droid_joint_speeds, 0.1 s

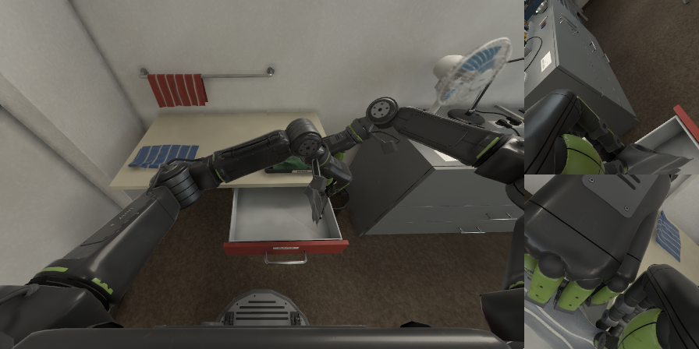R joints 91 52 -95 87 124 -66 -64, 490 -200 937, 0 2 -100, -1 100 2, 0, tips 16 32 124, 21 46 124, 4 44 124, -13 47 122, -28 49 109. L joints 70 -2 -70 86 70 -71 -9, 399 -195 938, 5 -1 -100, -2 100 -1, 1, tips 14 -31 124, 21 -46 124, 4 -48 126, -13 -49 122, -28 -49 109. Torso joints 394. Base. Head 0 49. Camera 102 -2 1360, 66 0 -75, 0 -100 0

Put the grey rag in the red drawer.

[-0.15, 0.12, -0.04, 0.02, -0.06, 0.08, -0.21, 1.00, 0.000, 0.000, 0.000, 0.000, 0.000, 0.000, 0.000, 0.000, 0.000, 0.000, 0.000, 0.000, 0.000, 0.000, 0.000, 0.12, -0.08, -0.43, -0.17, 0.05, 0.42, 0.12, 1.00, 0.000, 0.000, 0.000, 0.000, 0.000, 0.000, 0.000, 0.000, 0.000, 0.000, 0.000, 0.000, 0.000, 0.000, 0.000, 0.002, 0.000, 0.000, 0.00, 0.00, 0.00]
